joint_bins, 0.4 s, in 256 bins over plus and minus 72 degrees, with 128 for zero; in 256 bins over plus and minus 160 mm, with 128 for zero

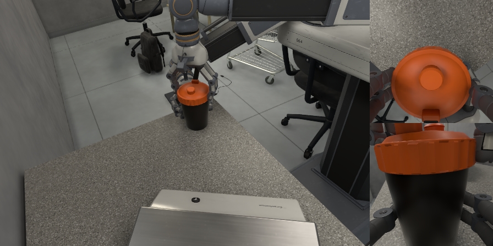R joints 29 63 117 83 -96 -28, 555 -171 53, 34 94 -6, 94 -35 1, 67, tips 0 -45 145, 12 40 146, -12 39 146. L joints -34 95 185 0 -95 165, 556 -164 123, 1 0 -100, 66 -75 1, 82, tips 0 51 145, 12 -49 146, -12 -49 146. Torso joints 715. Camera 859 412 569, -32 -69 -65, -86 50 -11

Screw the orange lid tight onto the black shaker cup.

128 128 128 128 128 128 106 128 128 128 128 128 128 128 128 128 128 126 128 128 129 127 137 128 128 128 128 128 128 128 128 128 128
